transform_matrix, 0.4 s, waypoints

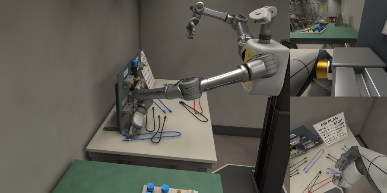R 464 -498 465, -13 74 -66, 60 -47 -64, 24, tips 15 30 134, 25 71 135, 6 70 135, -11 71 131. L 802 301 4, 53 17 -83, 30 -95 0, 12, tips 16 -31 122, 18 -70 124, 7 -47 81, -11 -43 71. Base. Camera 471 1555 759, 16 -91 -37, -99 -17 0
right matrix: 0.788 0.603 -0.127 0.464 0.481 -0.472 0.738 -0.498 0.385 -0.643 -0.662 0.465; gripper: 0.024; thumb: 0.015 0.030 0.134; index: 0.025 0.071 0.135; middle: 0.006 0.070 0.135; ring: -0.011 0.071 0.131
left matrix: 0.793 0.300 0.531 0.802 0.248 -0.954 0.168 0.301 0.557 -0.002 -0.831 0.004; gripper: 0.012; thumb: 0.016 -0.031 0.122; index: 0.018 -0.070 0.124; middle: 0.007 -0.047 0.081; ring: -0.011 -0.043 0.071
base: 0.000 0.000 0.000

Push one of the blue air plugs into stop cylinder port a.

right matrix: 0.788 0.603 -0.128 0.464 0.481 -0.473 0.738 -0.498 0.385 -0.643 -0.662 0.465; middle: 0.006 0.071 0.135
left matrix: 0.793 0.300 0.530 0.802 0.249 -0.954 0.169 0.303 0.556 -0.002 -0.831 0.002; gripper: 0.005; thumb: 0.017 -0.035 0.122; index: 0.018 -0.065 0.124; ring: -0.011 -0.044 0.071
